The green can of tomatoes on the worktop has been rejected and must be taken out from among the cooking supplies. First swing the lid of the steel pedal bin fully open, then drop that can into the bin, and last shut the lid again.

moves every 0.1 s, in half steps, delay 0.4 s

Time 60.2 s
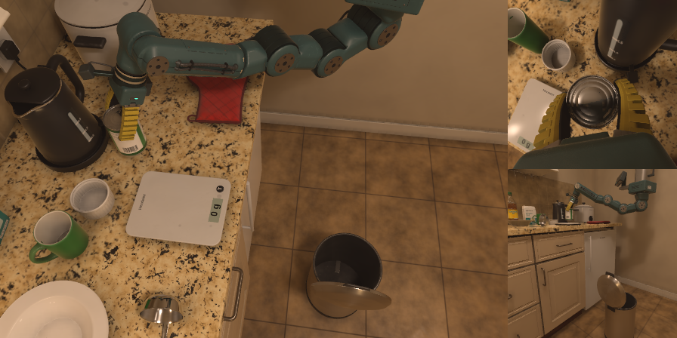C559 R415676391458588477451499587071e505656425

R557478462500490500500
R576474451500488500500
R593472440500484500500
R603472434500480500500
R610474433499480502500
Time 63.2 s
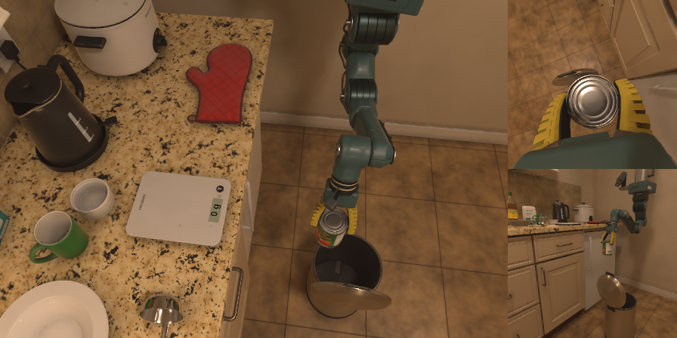C559 R542743353489590458403500525071e567719444

R543618522503490499500
R544618520500490500500
R542620519500490500500
R540620518501490498500
R537616515501492498500
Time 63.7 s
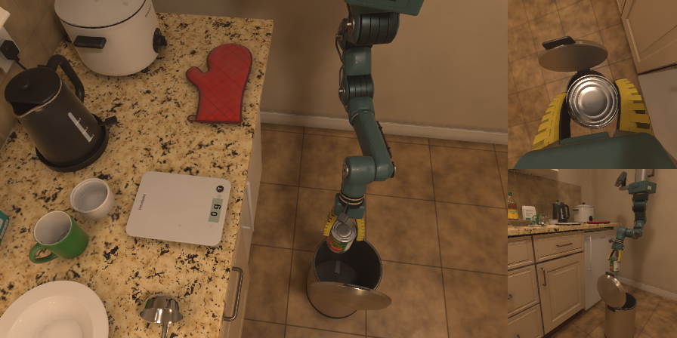C559 R556780361494591459401500515071e568729459

R534612513500492500500
R527608509502492501500
R520602505503494499500
R512590499
R504580497
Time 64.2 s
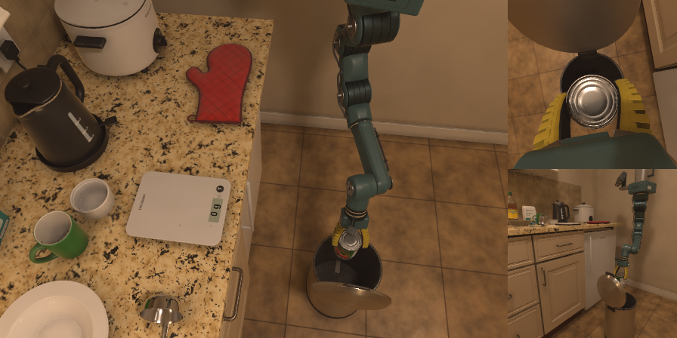C559 R566810365497591459400500508071e569734460

R501564498500500500500
R499548497500500500517
R500524496
hold
R498502504
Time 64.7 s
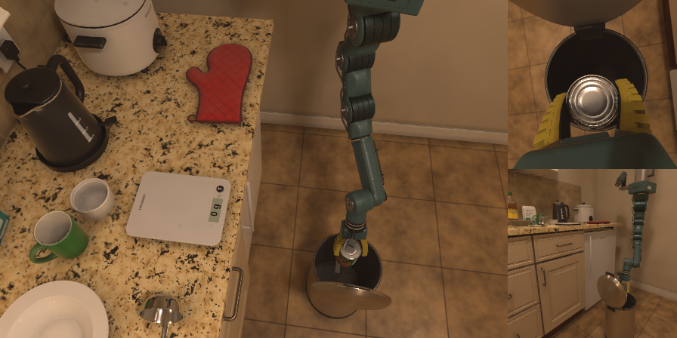C559 R571838367499591459400500503071e571740450

hold
hold
hold
hold
hold
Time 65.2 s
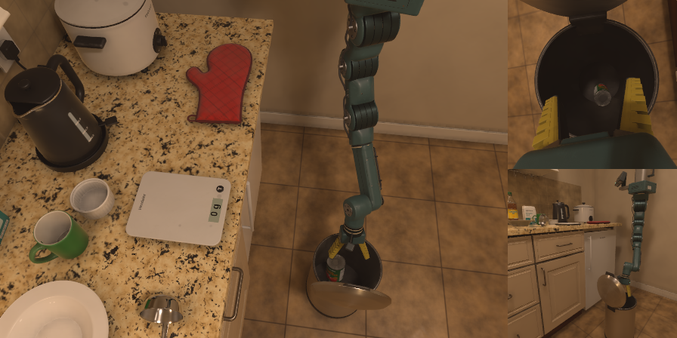C559 R571844366499591459400501503092e572741445

hold
R501482498
R500460496502502501500
R497434487503504499500
R497412476504506500500
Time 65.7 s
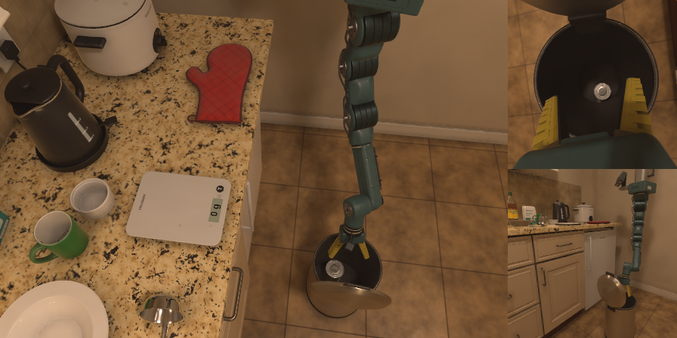C559 R571844367499591459400500503092e572741445

R494398463504510500500
R494394454507512499500
R492392449507512499500
R492392444507512499500
R491396442509512500500
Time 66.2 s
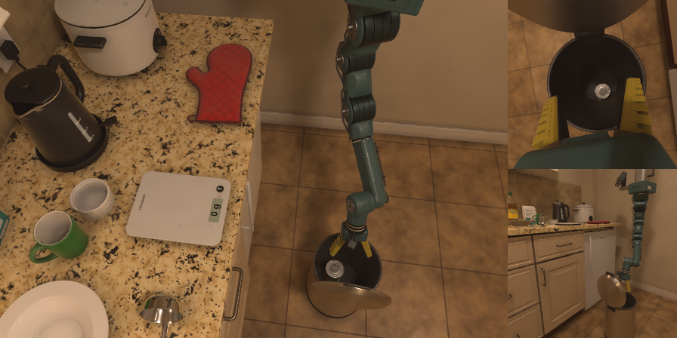C559 R570828363498592461400500507092e571738451

R491398439508512502500
R491402442506510501500
R492414449504506500500
R492438462
R495458475500502500500
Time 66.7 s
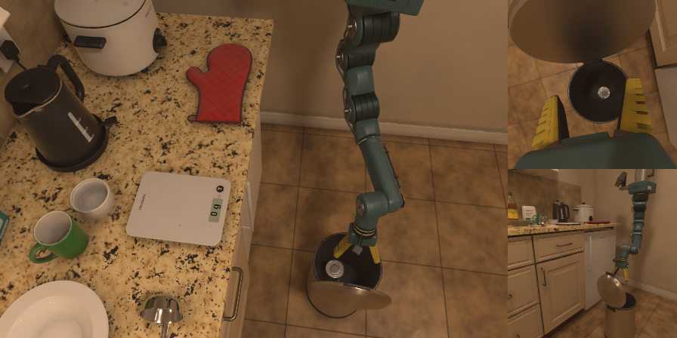C559 R568802351495594467401501517092e572732443

R499480488
R500492496
hold
hold
hold
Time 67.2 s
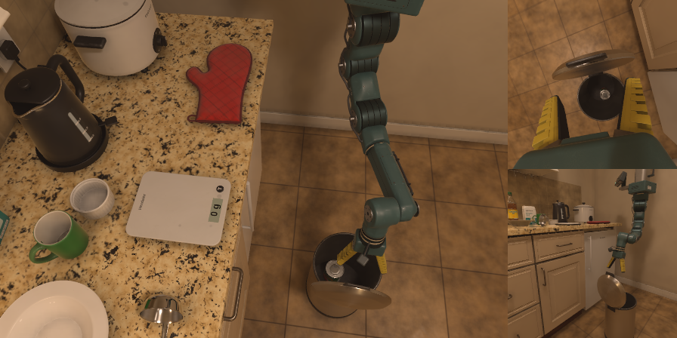C559 R566782339493595470402500522092e573726431

R497498485
R492500467
R488510453
R488524453
R492532467
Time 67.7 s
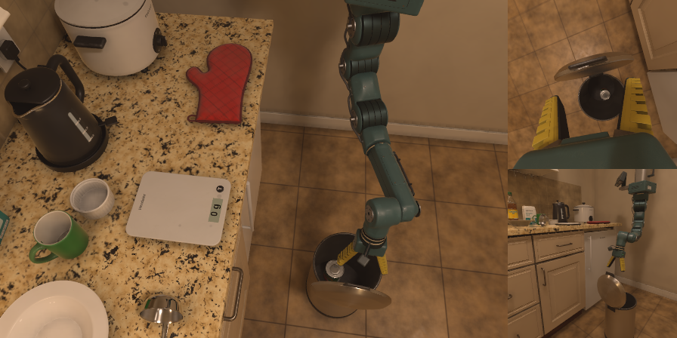C559 R566781337493595470402500522092e573725429

R497532480
R497522492
R498508499
hold
R500500500500500500460
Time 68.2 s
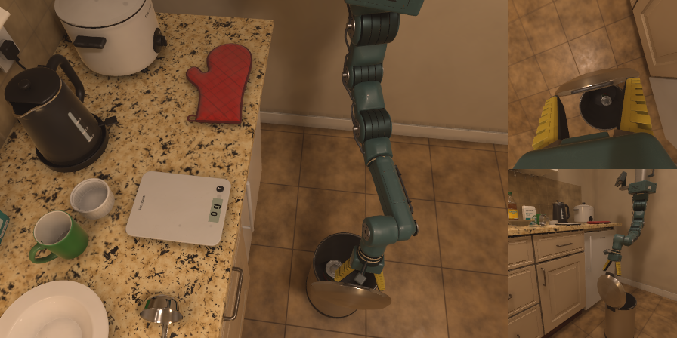C559 R563787327493595470402500522092e573722418

R500500500500500500460
R500500500500500500460
hold
hold
R500500500500500500460
R500500500500500500460
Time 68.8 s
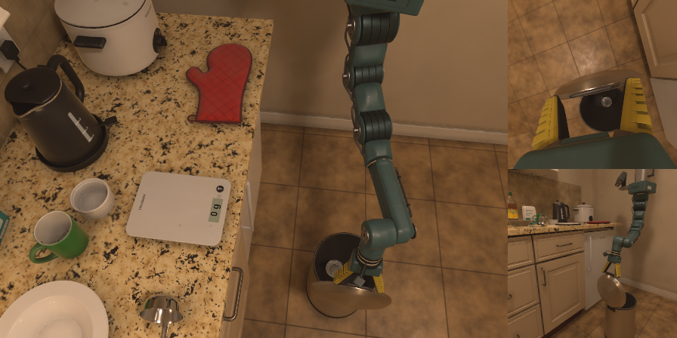C559 R563788327493595470402500522092e573722418

R502500501500500500460
R503500504500500500490
R507500517500500500490
R510500537498500499490
R517504565497500501500
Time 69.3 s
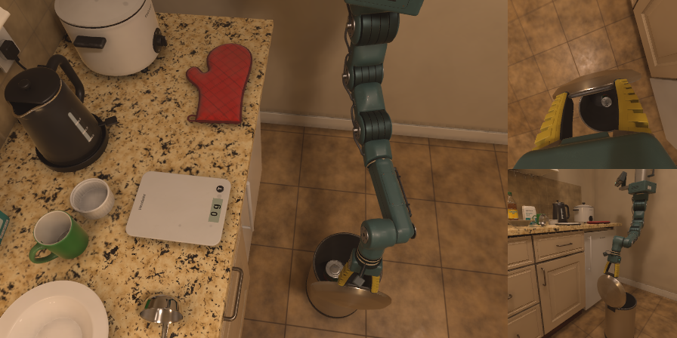C559 R563788327493595470402500522069e573722418

R521510587497500501500
R524520602
R525530605500500500500
R524542602497500501500
R525554600
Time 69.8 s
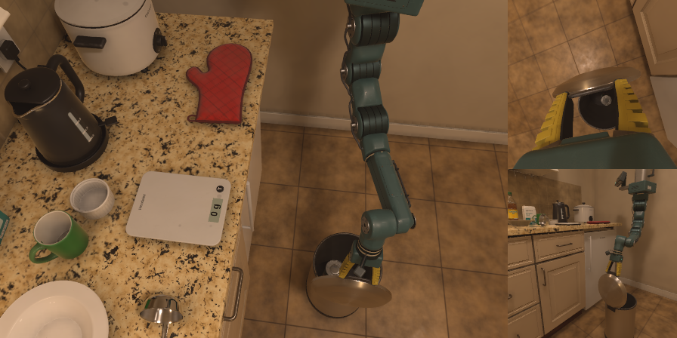C559 R565788337492594467403500522068e573728433

R524564595499500502500
R523572588497500501500
R520580580497498501500
R520586571497498501500
R517592560496500500500
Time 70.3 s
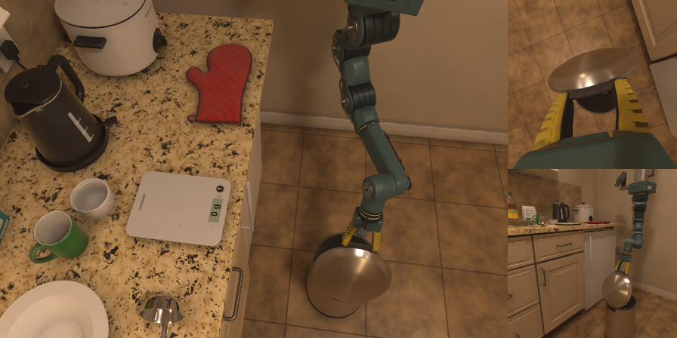C559 R571795362492593464403500523068e570732456

R515596550496500500500
R511598539496498500500
R510594530496498500500
R506588519497498501500
R506578510497498501500
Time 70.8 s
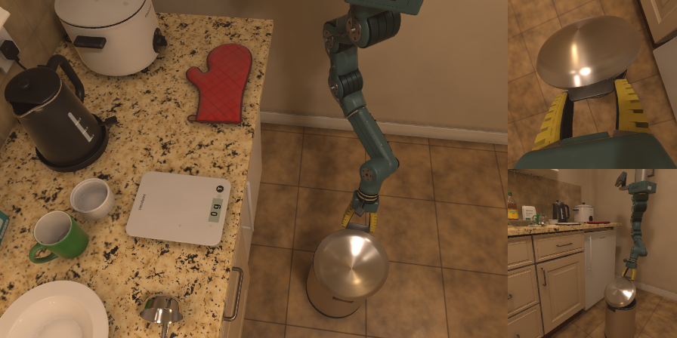C559 R576816384491591461403500523068e562735473

R504566502497500501500
R502554496
R503542495500500500500
R502530492
R502514492
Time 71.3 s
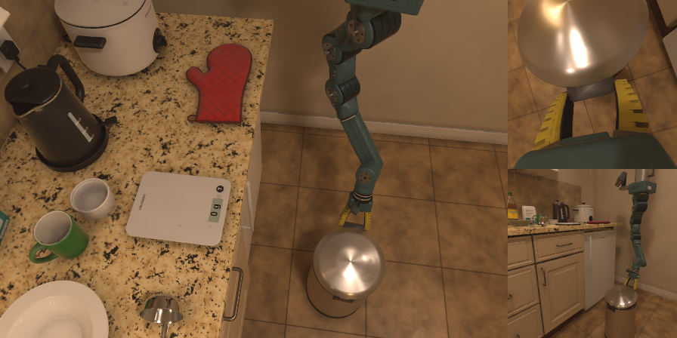C559 R578843395490590457403500522068e563742469

R501502489500500500524
hold
hold
R499500502500500500500
hold
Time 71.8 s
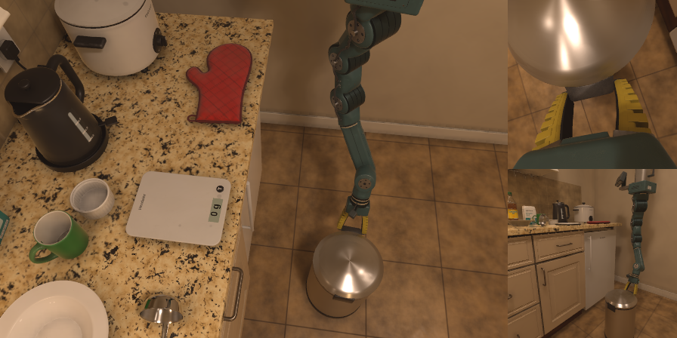C559 R578851395490589456403500523068e565745465

hold
hold
hold
hold
R500482509
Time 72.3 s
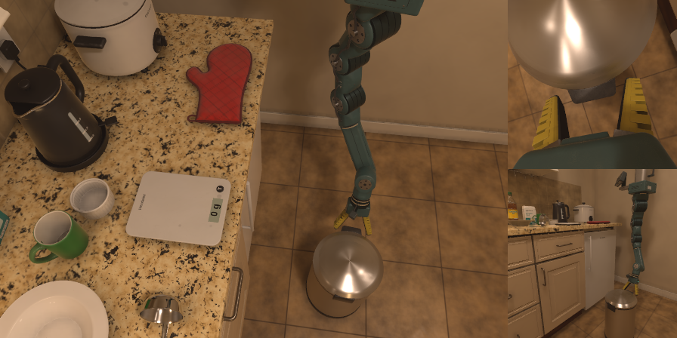C559 R579851394490589456403500522092e566745465

R504458518
R506430528
R505410530
R506400523
R505402516
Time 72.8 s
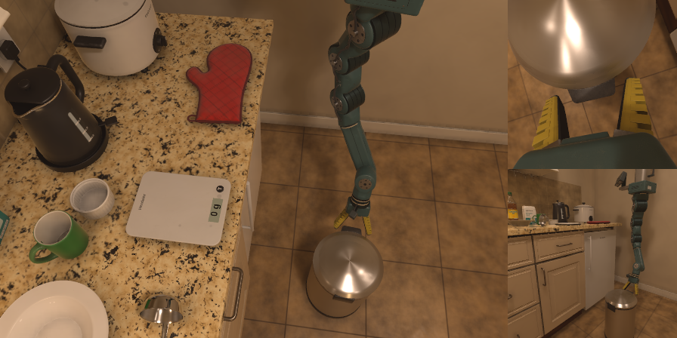C559 R579849395490589456403500523092e564744467

R503418508
R501440503
R500470500
R501490498
hold
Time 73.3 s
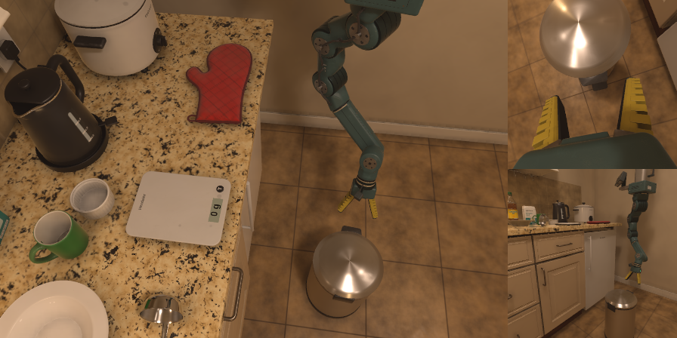C559 R580824402490589456403500522092e548734480

hold
hold
hold
hold
hold
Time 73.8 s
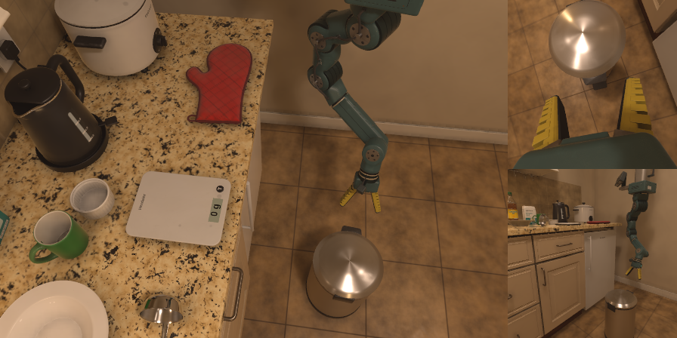C559 R580818402490589456403500522092e547732480

hold
hold
hold
hold
hold
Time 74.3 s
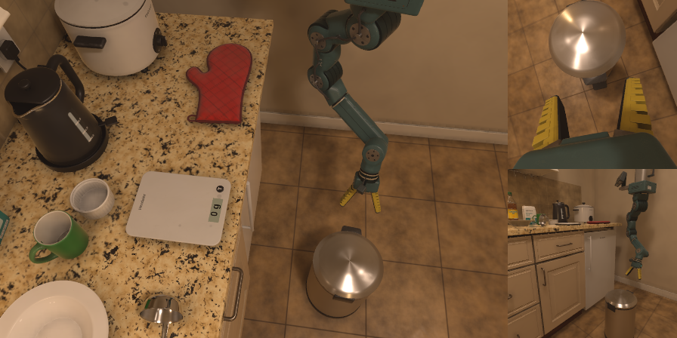C559 R580818402490589456403500522092e547732480

hold
hold
hold
hold
hold
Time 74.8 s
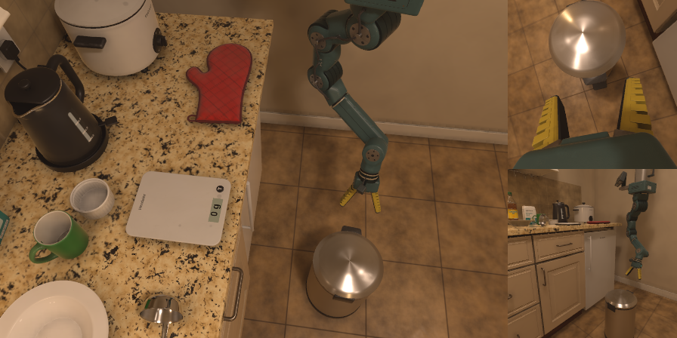C559 R580818402490589456403500522092e547732480

done
